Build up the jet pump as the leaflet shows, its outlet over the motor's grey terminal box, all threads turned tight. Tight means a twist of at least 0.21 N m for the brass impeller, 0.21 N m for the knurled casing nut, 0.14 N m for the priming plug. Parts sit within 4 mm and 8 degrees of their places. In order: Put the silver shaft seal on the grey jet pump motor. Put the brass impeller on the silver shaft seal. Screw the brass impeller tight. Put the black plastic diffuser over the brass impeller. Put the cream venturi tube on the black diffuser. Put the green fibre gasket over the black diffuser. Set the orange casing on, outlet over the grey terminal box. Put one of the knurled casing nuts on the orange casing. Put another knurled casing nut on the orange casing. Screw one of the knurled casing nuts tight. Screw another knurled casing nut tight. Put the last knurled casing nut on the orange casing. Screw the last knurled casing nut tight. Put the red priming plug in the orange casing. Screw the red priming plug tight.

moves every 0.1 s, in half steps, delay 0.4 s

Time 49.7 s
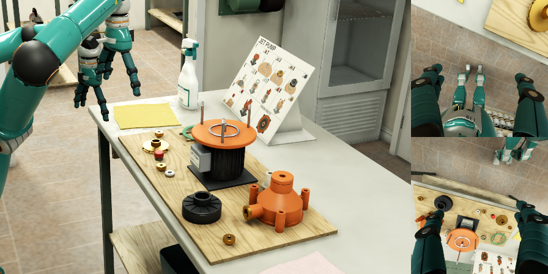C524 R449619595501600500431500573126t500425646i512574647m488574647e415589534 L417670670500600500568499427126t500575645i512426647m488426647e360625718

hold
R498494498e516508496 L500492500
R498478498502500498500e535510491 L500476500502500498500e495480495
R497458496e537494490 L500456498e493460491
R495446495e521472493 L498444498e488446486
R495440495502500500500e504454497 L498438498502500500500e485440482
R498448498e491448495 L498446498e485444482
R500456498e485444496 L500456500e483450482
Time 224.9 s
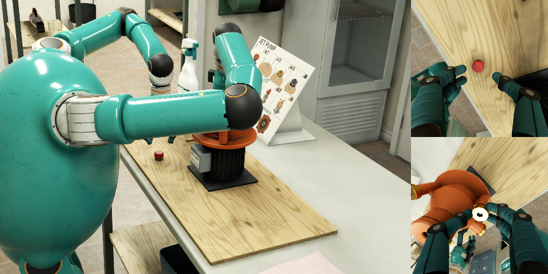C524 R518643602502598519460518410022t500481645i512520646m488519647e521604519 L472681643500600500600500497046t500532645i512469647m488469647e439607709

R500500498501608520500
R500500498501608520500
R498502498501608522500e493482495
R498502498503610522500t500507498i500494498m500493497
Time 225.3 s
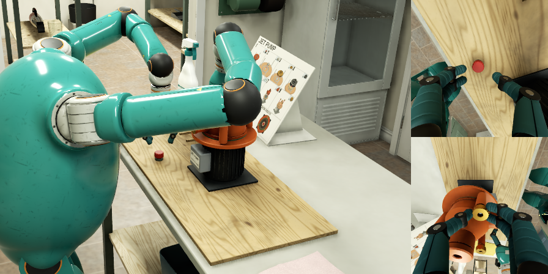C524 R519643602502598519406508466021t500481645i512519646m488518647e520601518 L472681643500600500600500497046t500532645i512469647m488469647e439607709

R498500498501610522500t500506499i500495499m500494498
R498502498501608522500t500507498m500493497
R496500499501608520500t500508498i500494498m500492497
R496500499503610520500i500493498e493482497
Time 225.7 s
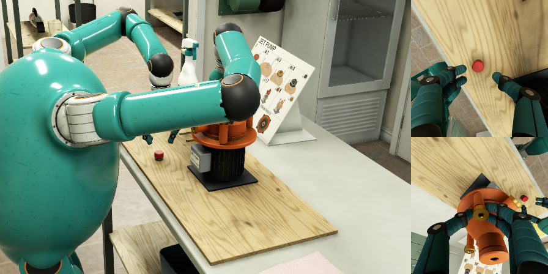C524 R519643601502598519410493544020t500482645i512519646m488519647e519598517 L472681643500600500600500497046t500532645i512469647m488469647e439607709

R496500501503610522500
R496500501503608522500m500491497
R498500502503608522500t500507498i500494498m500492497e494484499
R498500502503608520500t500508498i500493498m500491497
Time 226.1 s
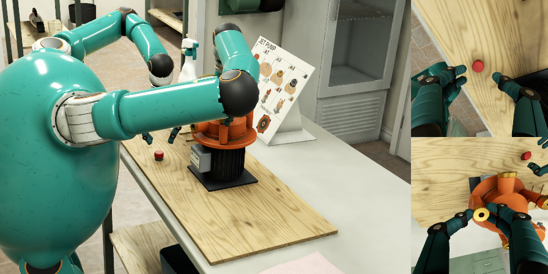C524 R518643601502598518472483594020t500482645i512519647m488519647e518596517 L472681643500600500600501497046t500532645i512469647m488469647e439607709

R498500502501610520500t500508497
R498500502501610520500
R498502502503608520500e492482499
R498500502503608520500
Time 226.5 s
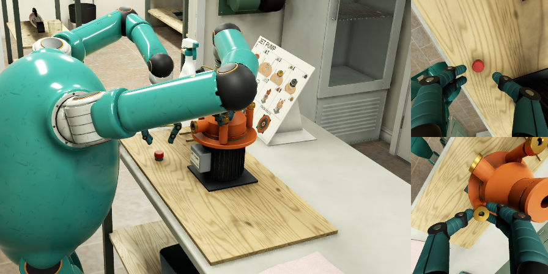C524 R518643601502598519551483584020t500482645i512519647m488519646e517592516 L472681643500600500600500497046t500532645i512469647m488469647e439607709

R498500502503608522500
R500502502503608522500t500506498i500496498m500495498
R500500502501610520500i500495498m500494498e494484501
R500500502501610520500t500508497
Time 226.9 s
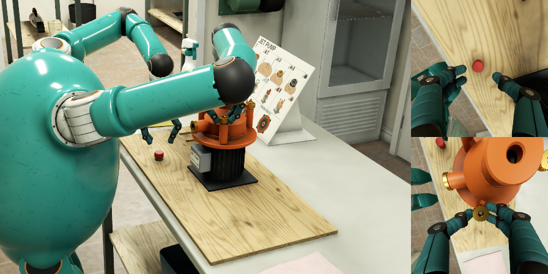C524 R518643601502598519598494521020t500481645i512519647m488518646e516589516 L472681643500600500600500497046t500532645i512469647m488469647e439607709

R500500502501606520500t500507498i500497499m500495499e492482501
R500500502503586518500
R500500502502562512500
R500500500501534506500
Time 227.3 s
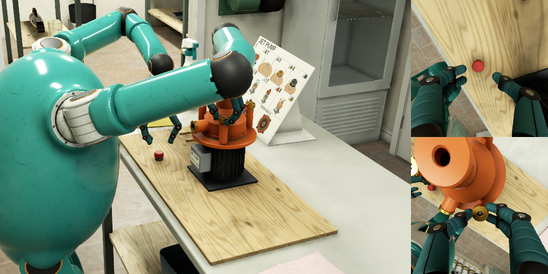C524 R518643602502598519582509444020t500481645i512518646m488518646e515586517 L472681643499600500600501497046t500532645i512469647m488469647e439607709

R500500500500512502500
hold
hold
R500500500502502500500t500504499i500499500m500498500
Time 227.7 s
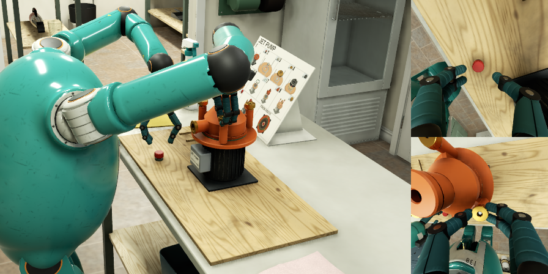C524 R518643602502598519537517409021t500480646i512518646m488518646e513583517 L472681643500600500600500497046t500532645i512469647m488469647e439607709

Rt500501500i500499500m500500501
R500500500500502502500t500499500i500502500m500501500
R500502500500498500500t500497500i500503500m500503500
R500502500499478496500t500496500i500504500m500504500
R498500500499450492500t500494499i500506500m500506500
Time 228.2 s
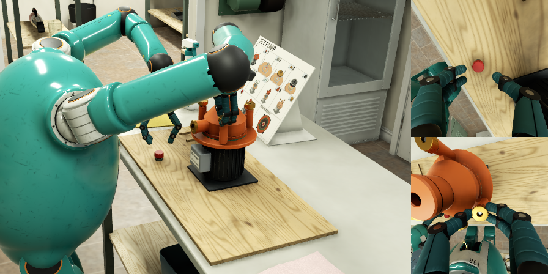C524 R518643602502598519535517408021t500480646i512518646m488518646e513583517 L472681643500600500600500497046t500532645i512469647m488469647e439607709

R498500500500420486500t500496499i500504500m500504500e504508499
R500500500499398480500
R500500498499388478500
R500498498499386478500
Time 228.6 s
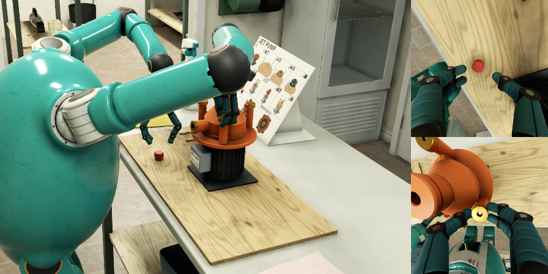C524 R518643602502598519540516410027t500477646i512521646m488521646e513583517 L472681643500600500600500497046t500532645i512469647m488469647e439607709

R500500498499386480500e504510497
R500502498499386480500
R500500498499388478500
R500500498497388478500
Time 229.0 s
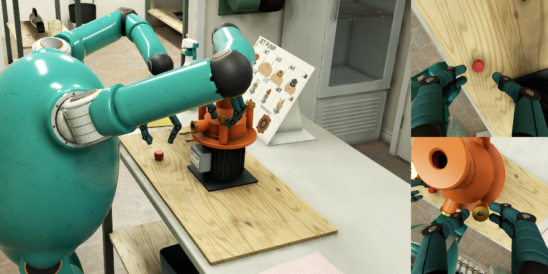C524 R518643602502598519590506457035t500473645i512525646m488525646e515586517 L472681643500600500600500497046t500532645i512469647m488469647e439607709

R502500500497386478500
R502502500499386478500e504514501
R502502500499386480500
R502500500499386478500
